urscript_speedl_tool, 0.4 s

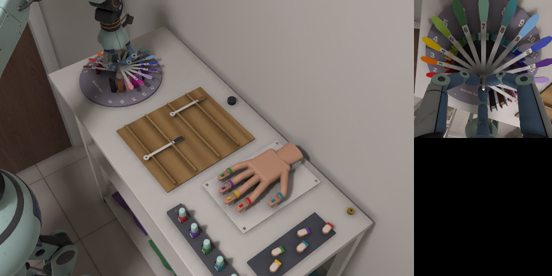R -278 973 1108, 0 100 1, 54 0 -84, 13, tips 0 -15 133, 13 7 133, -13 7 133. Base. Camera 1829, 0 77 64, 100 0 0

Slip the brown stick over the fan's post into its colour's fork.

speedl(in_tool([0.024, 0.117, -0.086, 0.00, 0.00, -0.57]), a=5)
rq_move(216)
set_thumb([0.000, 0.000, 0.000])
set_index([0.003, 0.003, 0.000])
set_middle([-0.003, 0.003, 0.000])
set_base([0.000, 0.000, 0.000])
